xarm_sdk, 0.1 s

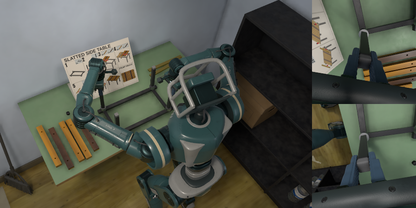R 342 -120 210, 0 0 -100, 100 6 0, 20. L 544 214 209, -1 0 -100, -88 47 1, 20. Base. Camera -361 558 1416, 45 -37 -81, -55 -83 7
right.set_servo_cartesian([342.2, -119.6, 210.3, -180.0, 0.1, 93.3])
right.set_gripper_position(152)
left.set_servo_cartesian([543.5, 213.8, 208.6, 179.7, -0.4, -117.9])
left.set_gripper_position(152)
base.move(0.0, 0.0, 0.0)

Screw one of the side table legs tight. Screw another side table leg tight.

right.set_servo_cartesian([342.2, -119.6, 210.1, -180.0, 0.1, 68.1])
right.set_gripper_position(0)
left.set_servo_cartesian([543.3, 213.7, 208.6, 179.7, -0.4, -133.0])
left.set_gripper_position(0)
